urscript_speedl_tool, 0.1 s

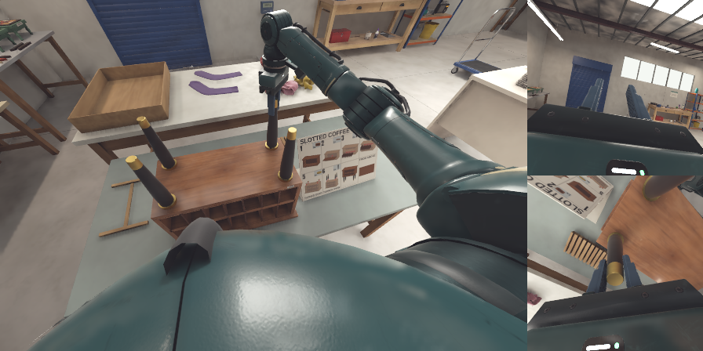R 33 328 535, 1 100 -1, -43 0 -90, 27. L -392 -35 320, -17 -46 87, 98 0 20, 42. Base. Head -17 52. Camera 747, 0 79 61, 100 0 0

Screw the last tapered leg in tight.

speedl(in_tool([0.000, 0.000, 0.000, 0.00, 0.00, 0.04]), a=5) # right
rq_move(255) # right
speedl(in_tool([0.000, 0.000, 0.000, 0.00, 0.00, 0.00]), a=5) # left
rq_move(158) # left
set_base([0.000, 0.000, 0.00])
set_head([0.00, 0.00])
